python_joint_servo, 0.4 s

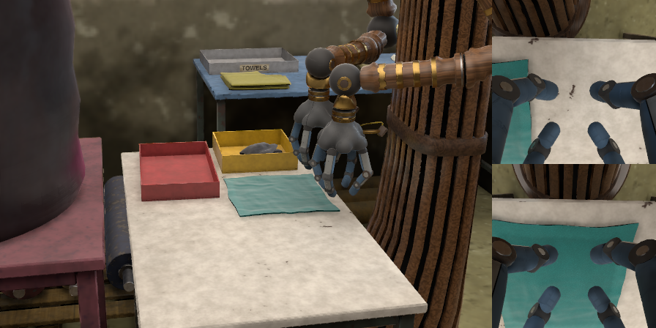R joints -24 -20 -25 110 -8 -92 -3, 241 38 118, 0 0 -100, 63 78 0, 59, tips 0 -39 179, 39 0 179, 0 39 179, -39 0 179. L joints -27 -42 8 123 6 -81 -19, 220 237 118, 0 0 -100, -78 63 0, 59, tips 0 39 179, 39 0 179, 0 -39 179, -39 0 179. Torso joints 687. Base. Camera 666 1887 808, -11 -93 -35, -99 12 1
right.servo_j([-0.426, -0.345, -0.435, 1.912, -0.143, -1.597, -0.054])
right.gripper.move(0.059)
right.move_thumb(0.000, -0.039, 0.179)
right.move_index(0.039, 0.000, 0.179)
right.move_middle(0.000, 0.039, 0.179)
right.move_ring(-0.039, 0.000, 0.179)
left.servo_j([-0.467, -0.738, 0.147, 2.145, 0.102, -1.415, -0.337])
left.gripper.move(0.059)
left.move_thumb(0.000, 0.039, 0.179)
left.move_index(0.039, 0.000, 0.179)
left.move_middle(0.000, -0.039, 0.179)
left.move_ring(-0.039, 0.000, 0.179)
torso.move(0.687)
base.move(0.000, 0.000, 0.000)

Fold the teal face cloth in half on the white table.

right.servo_j([-0.426, -0.344, -0.436, 1.911, -0.144, -1.598, -0.053])
right.gripper.move(0.060)
right.move_middle(0.000, 0.040, 0.179)
left.servo_j([-0.467, -0.739, 0.148, 2.145, 0.104, -1.414, -0.338])
left.move_middle(0.000, -0.040, 0.179)
base.move(0.003, -0.082, -0.025)
